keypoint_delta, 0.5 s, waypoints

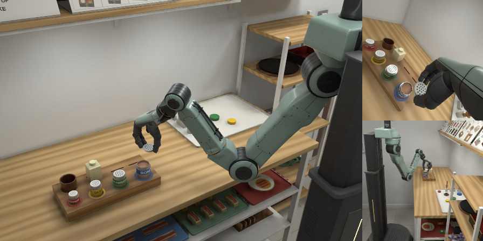R -108 758 1105, 1 100 1, -80 0 60, 42, tips 19 22 149, 31 82 150, 9 84 150, -13 49 73. Base. Camera 928, 1 51 86, 100 -2 0

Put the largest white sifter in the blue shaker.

R481531486488499509508499487t500506499i500498500m500497499r500500500 B500500500
